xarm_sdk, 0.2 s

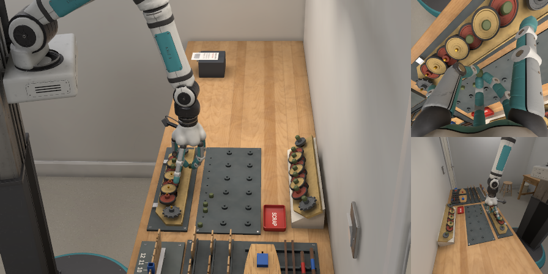R 483 -145 77, 0 0 -100, 97 -25 0, 11, tips 0 -14 146, 100 -33 140, 8 11 146, -8 11 146, -102 -33 139. Base. Camera 293 -1779 1173, 12 84 -52, 99 -17 -4
arm.set_servo_cartesian([483.2, -145.1, 76.5, 180.0, 0.1, 75.5])
arm.set_gripper_position(61)
arm.move_thumb(0.0, -13.7, 146.4)
arm.move_index(100.0, -32.6, 139.9)
arm.move_middle(8.1, 11.3, 146.4)
arm.move_ring(-8.1, 10.8, 146.3)
arm.move_little(-101.5, -33.2, 138.7)
base.move(0.0, 0.0, 0.0)

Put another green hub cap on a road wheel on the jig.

arm.set_servo_cartesian([438.6, -142.3, 76.9, 180.2, 0.1, 75.5])
arm.set_gripper_position(0)
arm.move_thumb(0.0, -10.7, 144.4)
arm.move_index(105.0, -33.6, 135.9)
arm.move_middle(7.1, 9.2, 145.4)
arm.move_ring(-6.0, 7.8, 145.4)
arm.move_little(-102.5, -33.2, 137.7)
